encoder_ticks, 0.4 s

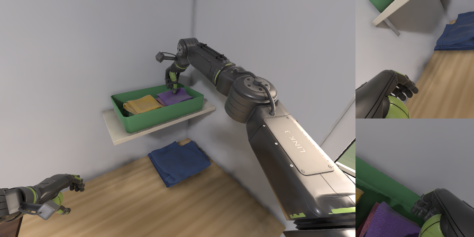R joints 109 14 -96 26 96 -63 5, 739 -200 1226, 10 1 -100, 99 14 10, 44, tips 15 17 124, 21 76 125, 4 76 125, -12 76 121, -28 78 109. L joints 109 69 -122 129 50 -45 58, 445 220 1000, 9 -4 -99, -93 35 -10, 50, tips 15 -14 125, 21 -80 126, 4 -79 125, -13 -80 122, -28 -82 109. Torso joints 471. Base. Head -18 32. Camera 110 -27 1462, 80 -26 -53, -31 -95 0
3287,2205,958,2346,3137,1328,2106,44,15,17,124,21,76,125,4,76,125,-12,76,121,-28,78,109,3288,2830,664,3515,2617,1536,2707,50,15,-14,125,21,-80,126,4,-79,125,-13,-80,122,-28,-82,109,471,0,0,2048,1843,2413

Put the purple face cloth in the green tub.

3318,2244,972,2400,3139,1290,2102,44,16,17,124,21,76,126,4,77,125,-13,76,121,-28,78,109,3288,2830,664,3514,2617,1536,2706,51,15,-14,125,20,-80,125,4,-79,125,-12,-80,122,-28,-82,109,471,0,0,2048,1844,2414
